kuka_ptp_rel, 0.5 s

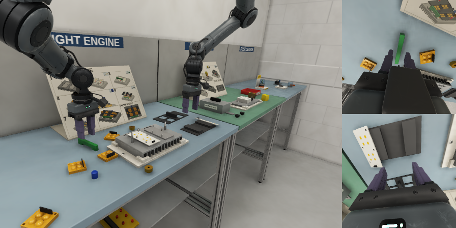R joints 28 61 -84 107 -43 -38 117, 240 -300 87, 1 1 -100, 0 100 1, 70. L joints 17 27 -48 79 -62 -54 112, 365 176 55, 0 -1 -100, 17 -99 1, 33. Torso joints 743. Base. Camera -316 488 381, 62 -72 -32, -74 -67 5

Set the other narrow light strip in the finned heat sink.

R: PTP_REL {A1 0.00, A2 3.32, A3 -1.93, A4 -11.30, A5 7.58, A6 11.68, A7 -10.73}
L: PTP_REL {A1 -0.01, A2 -0.02, A3 -0.09, A4 -0.12, A5 0.20, A6 0.06, A7 -0.15}
